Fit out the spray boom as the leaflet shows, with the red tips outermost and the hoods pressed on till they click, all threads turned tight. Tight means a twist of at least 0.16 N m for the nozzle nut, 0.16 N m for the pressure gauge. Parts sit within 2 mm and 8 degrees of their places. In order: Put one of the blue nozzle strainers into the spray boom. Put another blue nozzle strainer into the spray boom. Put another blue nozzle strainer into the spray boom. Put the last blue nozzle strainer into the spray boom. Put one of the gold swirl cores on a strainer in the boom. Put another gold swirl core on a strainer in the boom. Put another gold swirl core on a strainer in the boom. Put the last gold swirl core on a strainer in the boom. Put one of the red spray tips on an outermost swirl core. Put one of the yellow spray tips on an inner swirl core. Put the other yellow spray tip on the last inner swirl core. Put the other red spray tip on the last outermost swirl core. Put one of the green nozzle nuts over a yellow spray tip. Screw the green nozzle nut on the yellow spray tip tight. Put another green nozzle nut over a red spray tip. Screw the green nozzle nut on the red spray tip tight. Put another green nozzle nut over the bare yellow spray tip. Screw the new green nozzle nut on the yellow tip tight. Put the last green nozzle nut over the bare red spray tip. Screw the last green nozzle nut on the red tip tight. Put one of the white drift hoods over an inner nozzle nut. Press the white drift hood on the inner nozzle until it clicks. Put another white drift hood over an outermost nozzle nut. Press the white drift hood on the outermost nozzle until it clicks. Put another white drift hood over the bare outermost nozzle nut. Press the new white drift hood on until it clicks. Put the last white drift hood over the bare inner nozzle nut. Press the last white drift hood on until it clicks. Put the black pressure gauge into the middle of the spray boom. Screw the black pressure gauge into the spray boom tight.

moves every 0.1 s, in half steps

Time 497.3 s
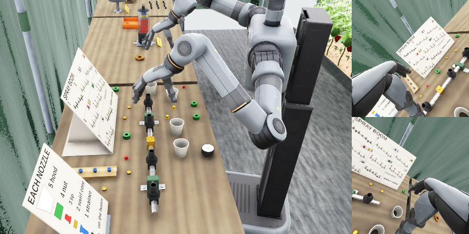C535 R486649596500600500402500517096t517487622i529606624m506607625r482607621e540616676 L487645485500600500598500482096t517513622i529394623m506393625r482393621e573656455

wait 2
Lr501511501
Lr504542495
Lr505563468
Lr504552450
Lr501524457
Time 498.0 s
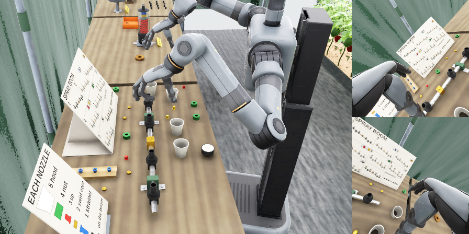C535 R486649596500600500402500517096t517487622i529606624m506607625r482607621e540616676 L487645485500600500598500482096t517513622i529394623m506393625r487456592e573656455

Lr500505478
Lr500501493
Lm500501500r500499495
L488506496500502500500t500494502i499506501m500506500r500499496
L471516491500506500500t500489502i499511501m500512500
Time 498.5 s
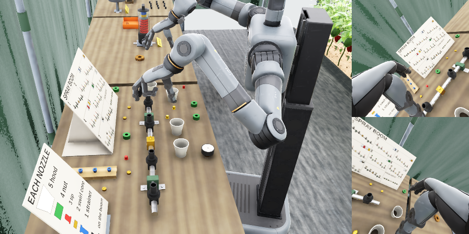C535 R486649596500600500402500517096t517487622i529606624m506607625r482607621e540616676 L486646484500600500598500481096t517512622i529396624m506395625r487460568e573656455

L457526485500508500500t500488502i499511501m500512500
L450532483500508500500t500488500i499512500m500512500
L451534485500508500500t500491499i499512500m500512500
L452534484501508502500t500491499i499511500m500512500
L454536484499508503500t500489500i499511500m500512500
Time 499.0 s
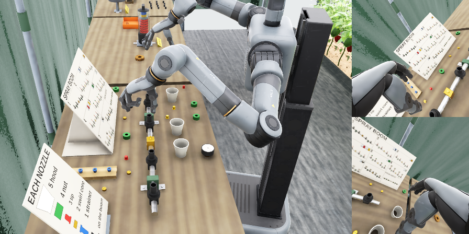C535 R486649596500600500402500517096t517487622i529606624m506607625r482607621e540616676 L473654480501600501596500474063t517494623i527416625m506415625r487460567e569654455

L452536484499510503500t500487500i499512500m500512500
L452536484500510500500t500488500i499512500m500512500
L452538484500508500500t500490500i499505500m500507500
L455538486501508502500t500492500i499505500m500505500
L455538486501508502500t500497499i500504499m500503499
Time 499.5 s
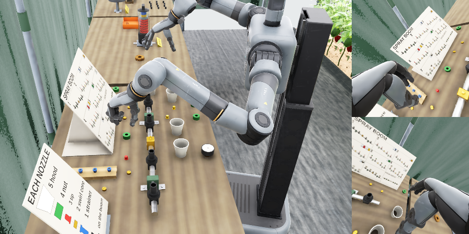C535 R486649596500600500402500517096t517487622i529606624m506607625r482607621e540616676 L460665476501600500594500465033t517478624i526429625m506429625r487460567e563653456

L455540486500508500500t501483495i499513497m500511496r500500498
L457540485498508501500t500498500i500501500m500501500r500499500
L457540485499508503500t501489498i500505499m500505499r500500499
L457540485501508502500t502479493i499510497m500510497r500500497
L457542485501508502500t499505502i500497501m500497502r500500501
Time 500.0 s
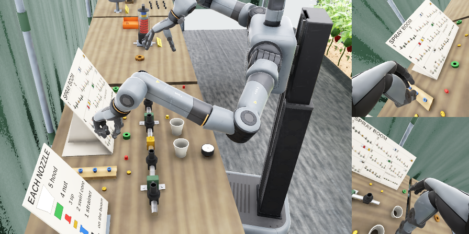C535 R486649596500600500402500517096t517487622i529606624m506607625r482607621e540616676 L448676472500600501591500458007t518462620i525439623m506438622r487460565e553654460

L459542484498506501500m500493502
L459544486498506501500m500491503
L460544488501508502500t500507501
L465548489500506500500
L466550488498506501500
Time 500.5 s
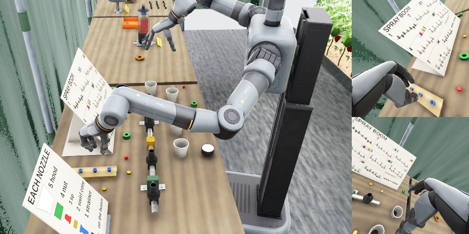C535 R486649596500600500402500517096t517487622i529606624m506607625r482607621e540616676 L437689468501600501588500452026t517474624i525433625m506432625r487459567e543656466

L473548490
L484544495501502502500
L490532497500502500500
L497516499
L500506500
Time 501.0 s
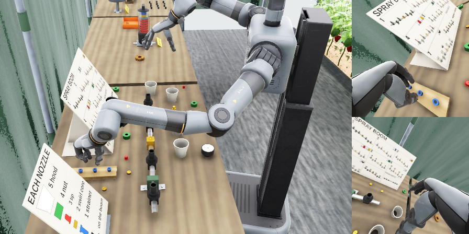C535 R486649596500600500402500517096t517487622i529606624m506607625r482607621e540616676 L432699467500600500586500449026t517474624i525432625m506432625r487459567e537658471

hold
hold
hold
hold
L501516502t500497500i500503500m500504500
L503534503t500496499m500502499r500500499
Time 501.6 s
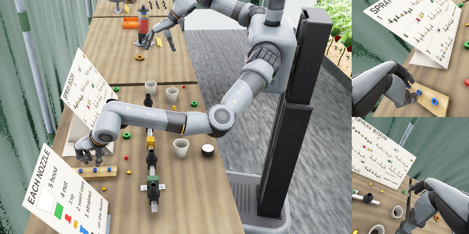C535 R486649596500600500402500517096t517487622i529606624m506607625r482607621e540616676 L432702467500600500586500449023t517473624i525434625m506434625r487459567e538659471

L503544503t500498500m500502500r500501500
L500540500t500498500i500502500m500501500
L500530500t500495499i500503499m500503499r500500498
L501516502t500501500i500501500m500501500r500499500
Lt500501500i500499500
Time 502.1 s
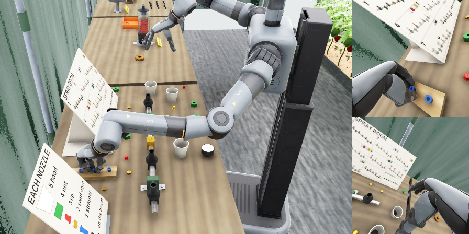C535 R486649596500600500402500517096t517487622i529606624m506607625r482607621e540616676 L432710467500600500586500449017t517470623i525437624m506436624r487460566e538662473

Lr500500501
Lt500499500i500502500m500502500
Lt500497500i500505500m500505500
Lt500496500
Li500499500m500505500
Lt500497501i500498500m500505500
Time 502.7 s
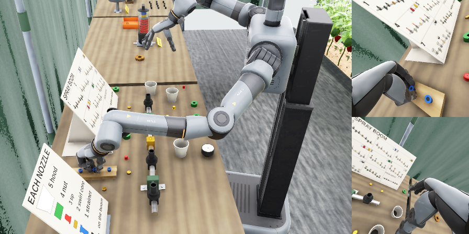C535 R486649596500600500402500517096t517487622i529606624m506607625r482607621e540616676 L432710468500600500586500449011t517468623i525440625m506441625r487460567e538662473

Lt500497500m500505500
Lt500501500m500505500
L500502500t500497499i500502500m500501499
Lt500494498i500503499m500501498r500500498
Lm500500499r500500497
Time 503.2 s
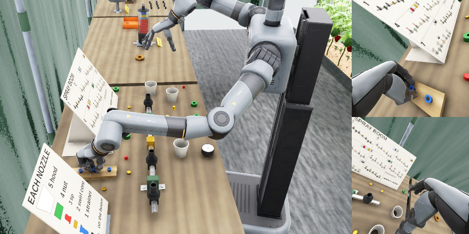C535 R486649596500600500402500517096t517487622i529606624m506607625r482607621e540616676 L432710467500600500586500449008t517466623i525439625m506444624r487460566e538662473

Lt500495499m500502499
Lm500503499r500500497
Lt500497499r500500497
hold
hold
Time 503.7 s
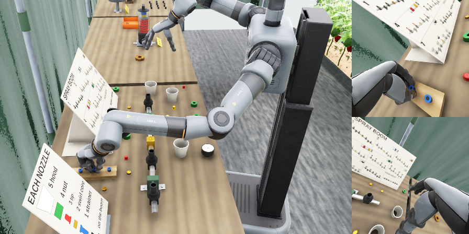C535 R486649596500600500402500517096t517487622i529606624m506607625r482607621e540616676 L433710467500600500586500449007t517465623i525440624m506444624r487460561e538662473

L500486500
L501470502501502502500
L509448514501508502500
L523434530500514500500t500496499i500501500r500499499
L539432552500524500500
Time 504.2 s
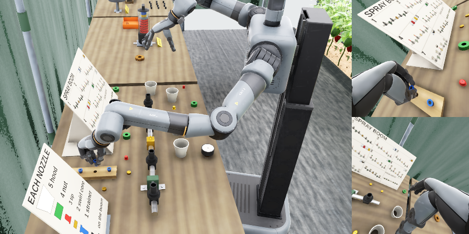C535 R486649596500600500402500517096t517487622i529606624m506607625r482607621e540616676 L435700471500600500583500445008t517466623i525440624m506444624r487459561e540660470

L551442569500532500500t500495499i500502500r500499499e533488472
L557452576499536498500t500494499m500503499r500499499
L561458579501538497500r500499498
L561464581502538499500i500503499
L561468581502540499500
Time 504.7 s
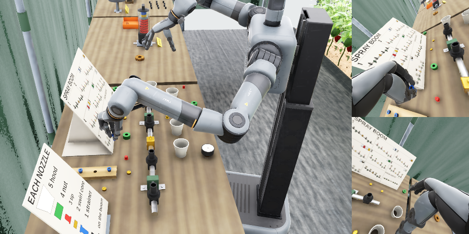C535 R486649596500600500402500517096t517487622i529606624m506607625r482607621e540616676 L450686491499600500561500421007t517465623i525440625m506444625r487458559e549658464

L562472583501540497500
L559474581501538497500
L559478581502538499500
L562480583502540499500
L561486581501540497500
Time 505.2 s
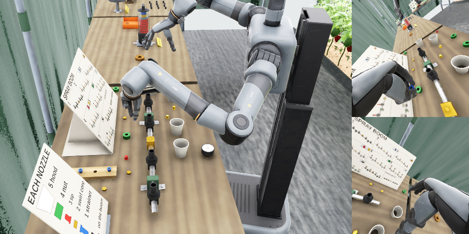C535 R486649596500600500402500517096t517487622i529606624m506607625r482607621e540616676 L467679513499600500528500404007t517465623i525440624m506444625r487458558e551659463

L558492577499536498500
L545502563500528500500
L531510542502520499500
L516512522502512499500t501496499i500502500
L504510507t501497499i500501500
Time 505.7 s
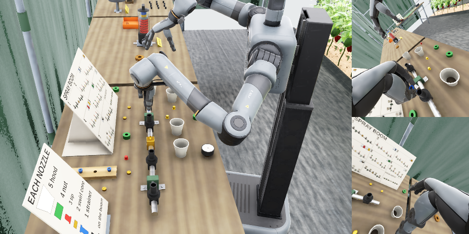C535 R486649596500600500402500517096t517487622i529606624m506607625r482607621e540616676 L477680527499600500505500400007t517465623i525440625m506444625r487458558e550661465

Lr500501501
Li500502499
Lt500496499m500502499
hold
hold
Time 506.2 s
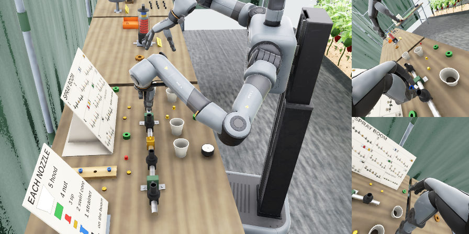C535 R486649596500600500402500517096t517487622i529606624m506607625r482607621e540616676 L477681527499600500505500400007t517466623i525440624m506444624r487459559e550661465

L502518499
L502534499501500497500
L500534500
L500526500
L500522500
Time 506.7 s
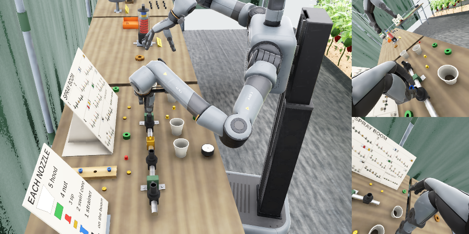C535 R486649596500600500402500517096t517487622i529606624m506607625r482607621e540616676 L478687527500600501505501400007t517466623i525440624m506444624r487459559e551664465

L500518500t500497499i500501500r500500501
Lt500499500m500501500
Lt500501500i500499500m500499501r500500499
Lt500501500i500498500m500497501r500500499
Lt500502500i500497500m500496501
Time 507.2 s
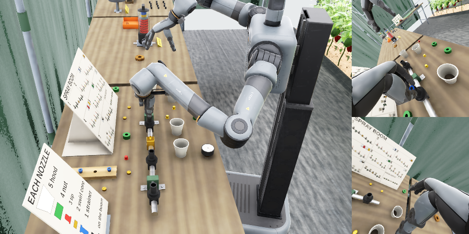C535 R486649596500600500402500517096t517487622i529606624m506607625r482607621e540616676 L478689527500600501505501400009t517468624i525439624m506445623r487459559e552665465

Lt500502500i500497500m500495501
Lt500504500i500496500m500491502r500500501
Li500498500m500488502r500501504
L500504500m500486503r500501505
Lm500487503r500501505
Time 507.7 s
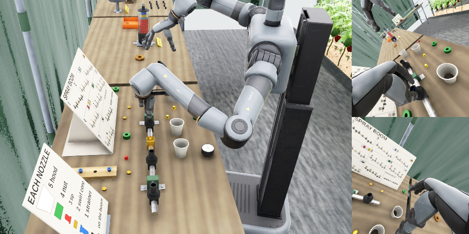C535 R486649596500600500402500517096t517487622i529606624m506607625r482607621e540616676 L478689527500600501505501400019t517472624i525435625m506437623r487460562e552665465

Lm500493502r500500504
Lt499500500i500499500m500502500
Lm500505500
hold
hold
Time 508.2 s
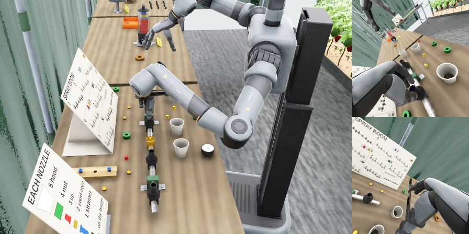C535 R486649596500600500402500517096t517487622i529606624m506607625r482607621e540616676 L478690527500600501505501400021t517472624i525434625m506434625r487460566e552665465

L500486500t500503500i500498500m500498500
L497470499500498500500
L490446489500492500500i500498500
L479430475500484500500
L464430462500474500500
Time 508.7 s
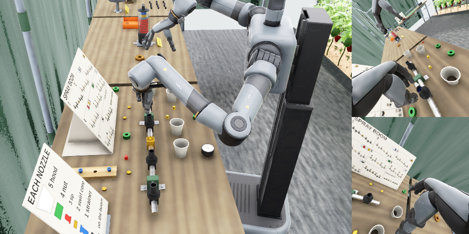C535 R486649596500600500402500517096t517487622i529606624m506607625r482607621e540616676 L475679524500600501511501401026t516475624i525432625m506432625r487460566e550661464

L452438451500466500500
L447452444500464500500
L447462442500462500500
L447470444500462500500
L447478444501462502500
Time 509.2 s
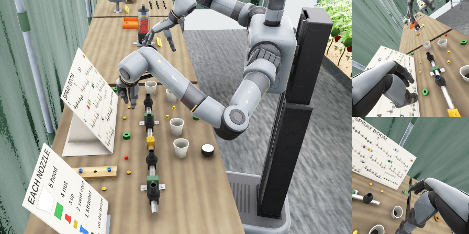C535 R486649596500600500402500517096t517487622i529606624m506607625r482607621e540616676 L461666509501600501544501410026t516475624i525432625m506432625r487460566e546654464

L447484444499462503500
L447488442498462501500
L447494444498462501500
L447498444498462501500
L447504444498462501500
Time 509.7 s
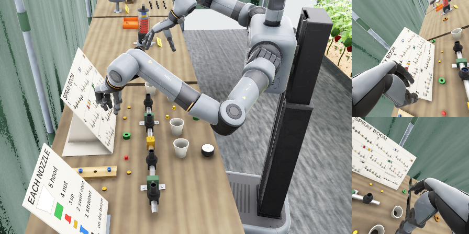C535 R486649596500600500402500517096t517487622i529606624m506607625r482607621e540616676 L446664494501600501573500432026t516475624i525432625m506432625r487460566e543650464

L447510444501462502500
L447518444501462502500
L447524444498462501500
L445536445498462501500
L445548445498464501500
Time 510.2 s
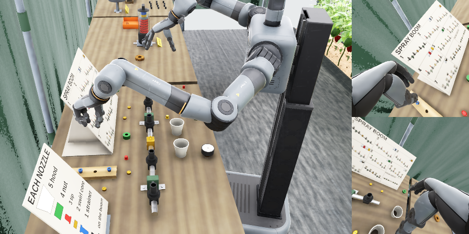C535 R486649596500600500402500517096t517487622i529606624m506607625r482607621e540616676 L431669478501600501593500462026t516475624i525432625m506432625r487460566e537649468

L450564447498466501500
L455578454499468503500
L464592464499474503500
L477598476498482501500
L487582487
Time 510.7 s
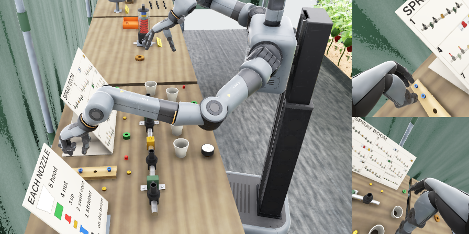C535 R486649596500600500402500517096t517487622i529606624m506607625r482607621e540616676 L420691467501600501599500488026t516475624i525432625m506432625r487460566e531654475

L494560496498498501500
L498534501
L501514502
L501504502
hold
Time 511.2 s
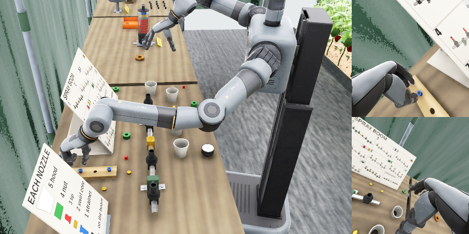C535 R486649596500600500402500517096t517487622i529606624m506607625r482607621e540616676 L419700466500600501599500489026t516475624i525432625m506432625r487460566e531657477

hold
hold
hold
L503518501t500498500m500501499e507500496
L504536501t501494499i500502500m500503499r500500499e508510499
L502542499t500497500m500503500r500500501e506514504
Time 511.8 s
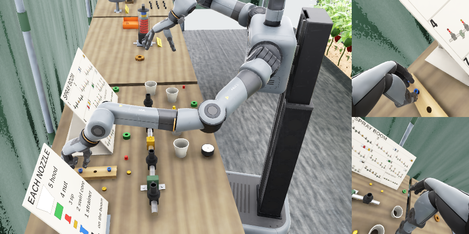C535 R486649596500600500402500517096t517487622i529606624m506607625r482607621e540616676 L420705466500600501599500489022t517471623i525433625m506434624r487460566e531658476

L500538500t500498500i500501500m500501500
L501528502t500495499i500502499m500502499r500500499
L501518502t500500499i500501500m500501500r500501500
L500506500t500497499i500502500m500502500r500500499
Lt500496499i500502500m500502500r500500497
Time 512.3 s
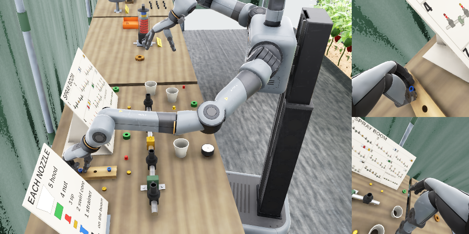C535 R486649596500600500402500517096t517487622i529606624m506607625r482607621e540616676 L420710466500600501599500489017t517469622i525435624m506436624r487460566e531660478

Lm500502499
Lt500498500r500500497
Lt500498500m500501500r500500497
Li500502500m500501500r500500497
L500504500500500500500t500497500r500500497
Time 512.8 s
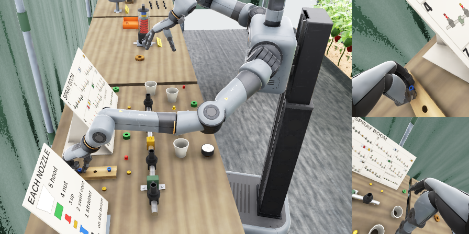C535 R486649596500600500402500517096t517487622i529606624m506607625r482607621e540617676 L420710466500600501599500489013t517467623i525436624m506438624r487460561e531660478

Li500502500m500501500r500499498
Li500502500m500502500r500499498
Lt501496499i500502500
Li500502500m500502500r500499499
Li500502499
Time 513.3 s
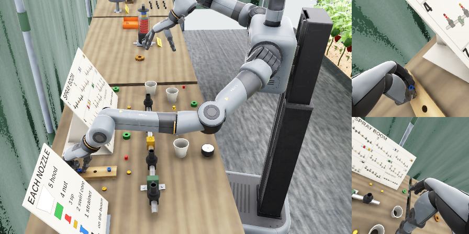C535 R486649596500600500402500517096t517487622i529606624m506607625r482607621e540617676 L420710466500600501599500489010t517465623i525438624m506441624r487458558e531660478

Lt500496499i500502499m500501500
hold
L500500500
L500490500i500502500
L501474497
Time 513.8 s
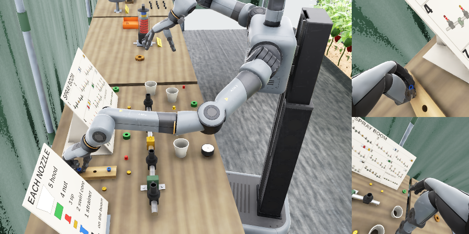C535 R486649596500600500402500517096t517487622i529606624m506607625r482607621e540617676 L420709466500600501599500489008t517464622i525438624m506441624r487458558e531660477

L514450491m500501500
L535432484
L558432472m500502499
L576442464i500503499
L585452458t501497499
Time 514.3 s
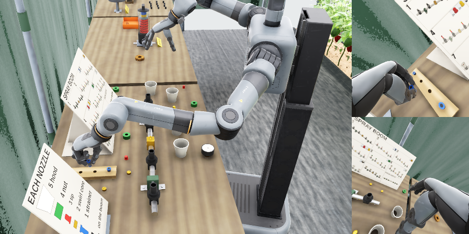C535 R486649596500600500402500517096t517487622i529606624m506607625r482607621e540617676 L434692459499600500599501489008t517464623i525439624m506441624r487458558e543656466

L589458457502502499500m500501500
L591464456
L591466456500502500500
L593470456
L594474453501502497500
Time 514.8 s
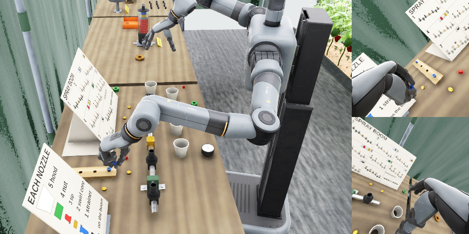C535 R486649596500600500402500517096t517487622i529606624m506607625r482607621e540617676 L459683447499600500599501488008t517465622i525439624m506441624r487458558e568651454

L594476453501502497500
L594480453
L596486453
L592492454501502497500
L572504463
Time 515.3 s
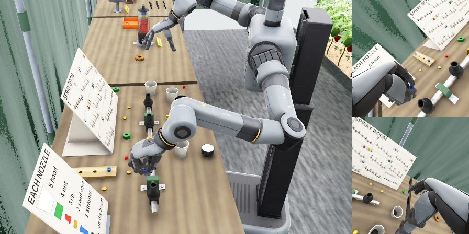C535 R486649596500600500402500517096t517487622i529606624m506607625r482607621e540617676 L484679435499600500599501487008t517465622i525439624m506441624r487458558e587656454

L549512475
L523514486
L507510496
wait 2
L500500500
hold
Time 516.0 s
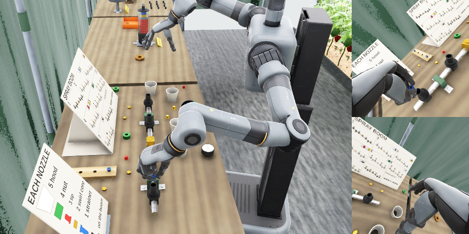C535 R486649596500600500402500517096t517487622i529606624m506607625r482607621e540616676 L488681432500600500599500487008t517465622i525439624m506441624r487458558e592658455

hold
L498518501
L496534501
L496534501
L497524499
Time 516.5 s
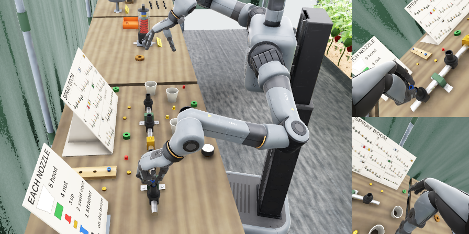C535 R486649596500600500402500517096t517487622i529606624m506607625r482607621e540616676 L487687432500600501599500487008t517465622i525439624m506441624r487458558e592660456

L500520500
L501518502t501497500i500502500
Lt500499500i500501500
L502506499t500501500i500499500m500499500
Lt500502500m500499500
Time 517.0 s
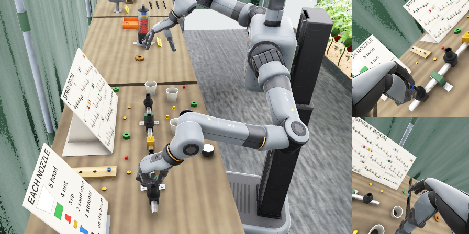C535 R486649596500600500402500517096t517487622i529606624m506607625r482607621e540616676 L487690432500600500599500487009t517465622i525438624m506441624r487458558e592661456

Lt500503500i500498500m500498500
Lt500503500i500497500m500497500
Lt500503500i500498500
Lt500502500i500500499
Lt500502500i500501500
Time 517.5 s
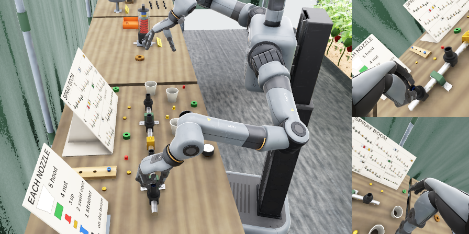C535 R486649596500600500402500517096t517487622i529606624m506607625r482607621e540617676 L487690432500600501599500487016t517469622i525436624m506438624r487458558e592661456

hold
hold
L501488502t500504501i500497500m500495500r500501503
L497476503500502500500t500504501i500496500r500501505
L479472518500512500500r500501505e480480492
L459476535500524500500r500501505
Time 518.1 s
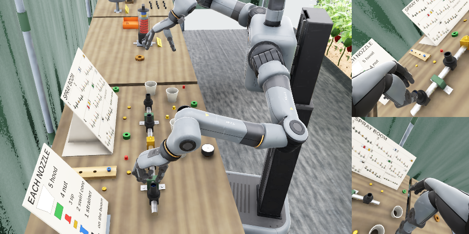C535 R486649596500600500402500517096t517487622i529606624m506607625r482607621e540616676 L484686435500600501598500480024t517473623i525433624m506433624r487459563e590659455

L444488546500530500500t500501500r500501504
L438502553500534500500t500501500
L438508553500536500500
L440510552501534502500
L438514553501534502500
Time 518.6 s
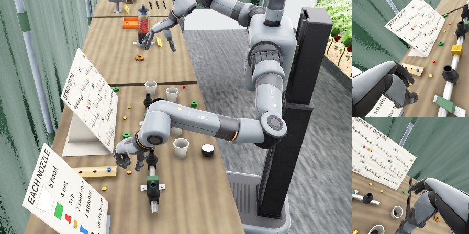C535 R486649596500600500402500517096t517487622i529606624m506607625r482607621e540616676 L467687449500600501587500450025t517474623i525432624m506433624r487460566e573655455

L438516553499536503500
L438518553499534503500
L438524553500534500500
L438528553500534500500
L441530550501532502500
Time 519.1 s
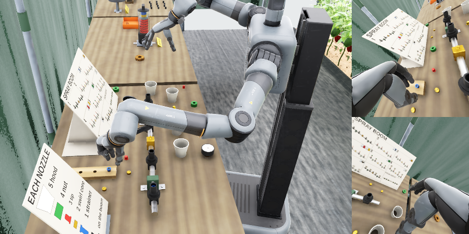C535 R486649596500600500402500517096t517487622i529606624m506607625r482607621e540616676 L450694464500600501565500424025t517474623i525432624m506433624r487460566e551655461

L456532538501526502500
L473528526500516500500
L487518513
L497510503
L501502497501500502500
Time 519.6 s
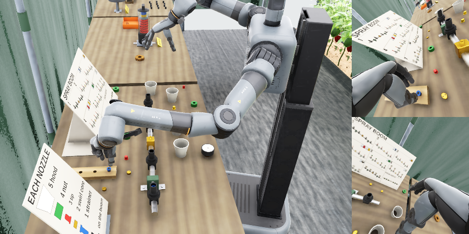C535 R486649596500600500402500517096t517487622i529606624m506607625r482607621e540616676 L445700469500600501557501418025t517474623i525432624m506433624r487460566e541657468

hold
hold
L500500500
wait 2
L498516501t500498500i500502500m500502500
L499534503i500501500m500500501
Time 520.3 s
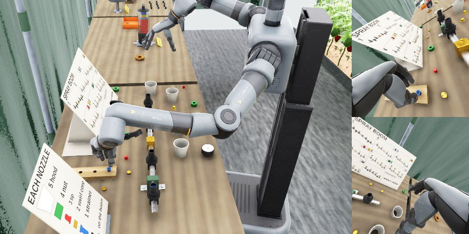C535 R486649596500600500402500517096t517487622i529606624m506607625r482607621e540616676 L445701469499600501557501418025t517474623i525433624m506433624r487460566e541657468

L499542503t501494499i500502500m500502500r500499498
L500542500t500501500i500499500m500499500r500500501
L500528500498500501500t500497500i500501500m500502500r500499500
L500516500t500501500i500501500r500500501
Lt500499500i500501500m500501500
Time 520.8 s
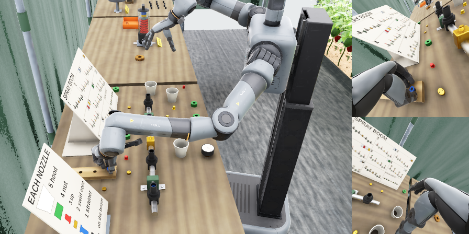C535 R486649596500600500402500517096t517487622i529606624m506607625r482607621e540616676 L444710469499600501557501418020t517470623i525434624m506435625r487459566e541660470

Lt500495499i500503500m500503499r500500498
Lr500500497
hold
L502504499t500497499i500503499m500502499r500500497
Lm500501500r500500497
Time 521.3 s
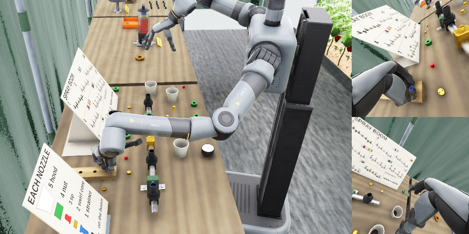C535 R486649596500600500402500517096t517487622i529606624m506607625r482607621e540616676 L444710469499600501557501418014t517467622i525436624m506438624r487459563e541660470

Lm500501500
Lr500500497
hold
Lr500499498
hold
Lr500499499
hold
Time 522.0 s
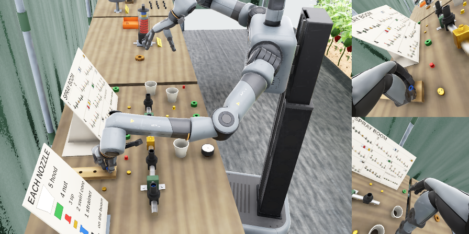C535 R486649596500600500402500517096t517487622i529606624m506607625r482607621e540616676 L445710469499600501557501418012t517466622i525437624m506438623r487458558e541660470

hold
L500488500
L504472501
L518448502
L537432502500502500500
